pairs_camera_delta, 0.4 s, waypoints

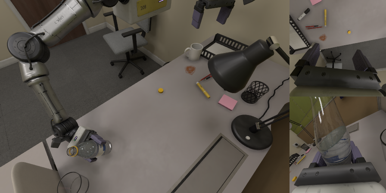R -181 201 505, 86 40 -33, -47 87 -16, 59. L 229 -269 480, 1 62 78, -95 24 -18, 94. Camera 633, -3 -59 -80

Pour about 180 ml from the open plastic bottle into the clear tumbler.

R: position x=+1 y=+3 z=+2 rotation rx=+28.1 ry=+13.0 rz=-10.6 grip=-4 | L: position x=+0 y=+0 z=+0
